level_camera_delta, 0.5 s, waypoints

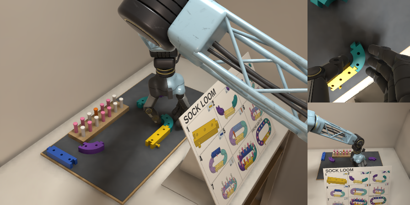R 66 775 980, 9 100 2, 98 -9 17, 44, tips 0 -36 176, 30 29 178, 0 31 178, -30 29 178. Base. Camera 823, 1 59 81, 100 -2 0

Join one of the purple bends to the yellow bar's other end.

R499479554499435502497t500502500i500500500m500499500r500500500
